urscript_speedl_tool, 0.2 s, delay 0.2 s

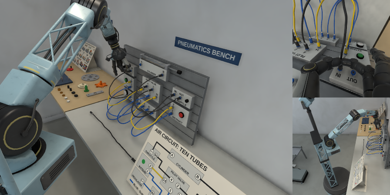R -119 479 1219, 38 92 -3, -62 28 73, 0, tips 0 -12 159, 30 94 176, 0 8 161, -30 95 176. Base. Camera 769, 3 49 87, 100 -5 0

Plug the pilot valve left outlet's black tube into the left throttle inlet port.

speedl(in_tool([-0.005, 0.002, 0.011, 0.00, 0.00, 0.00]), a=5)
rq_move(255)
set_thumb([0.000, 0.000, 0.000])
set_index([0.000, 0.000, 0.000])
set_middle([0.000, 0.000, 0.000])
set_ring([0.000, 0.000, 0.000])
set_base([0.000, 0.000, 0.00])
